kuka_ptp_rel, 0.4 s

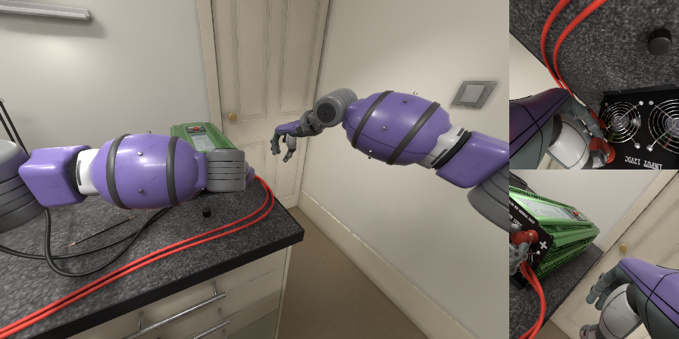R joints 126 33 -80 74 79 -52 11, 709 -87 127, 23 10 -97, 81 53 25, 29, tips 15 25 124, 24 70 126, 6 69 125, -10 40 66. L joints 130 30 -98 107 31 -73 -46, 660 76 116, 92 40 0, -26 58 77, 14, tips 17 -31 124, 23 -60 125, 5 -60 125, -10 -41 57. Torso joints 340. Base. Head 0 29. Camera 201 0 347, 88 0 -48, 0 -100 0

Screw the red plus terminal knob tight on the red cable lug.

R: PTP_REL {A1 -0.11, A2 0.03, A3 -0.04, A4 0.06, A5 -0.05, A6 0.09, A7 0.04}
R: GRIP(29.5)
L: PTP_REL {A1 7.40, A2 -17.33, A3 -10.14, A4 -17.85, A5 20.65, A6 -17.56, A7 -35.79}
L: GRIP(0.0)
L: SET_thumb({thumb_x -1.1, thumb_y 2.9, thumb_z 1.6})
L: SET_index({index_x 0.2, index_y -1.9, index_z 1.1})
L: SET_middle({middle_x 0.0, middle_y -1.2, middle_z 0.4})
L: SET_ring({ring_x 0.0, ring_y -1.1, ring_z -1.0})
SET_torso({t1 0.9})
